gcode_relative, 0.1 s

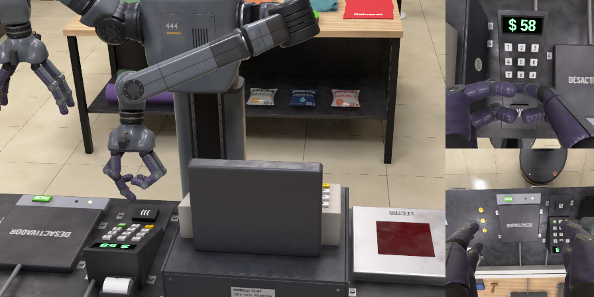R 562 -306 324, 0 0 -100, 0 100 0, 151, tips 22 -87 176, 22 87 176, -22 87 176, -22 -87 176. L 630 -57 115, 35 0 -94, 0 -100 0, 0, tips 0 0 176, 22 -13 130, -22 -13 130, -22 13 130. Camera 2039 436 1009, -87 -16 -47, -16 99 -5

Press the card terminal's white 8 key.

T2 G91 G1 X-5.7 Y0.2 Z15.1
